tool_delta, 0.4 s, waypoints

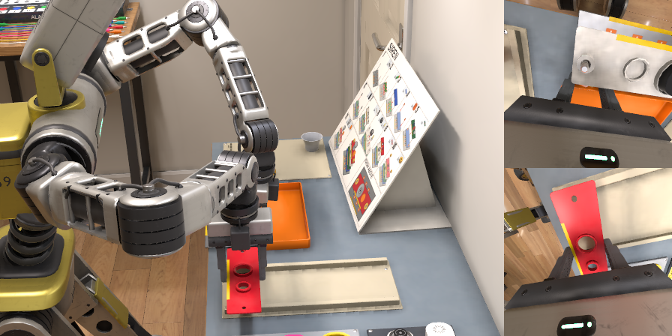R -56 853 1207, 0 100 0, 100 0 2, 57. L -40 892 1414, -11 99 0, 2 0 100, 42. Base. Camera 912, -2 47 88, 100 5 0

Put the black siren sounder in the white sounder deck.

R500500500500500500493 L499500502500500500484 B500500500
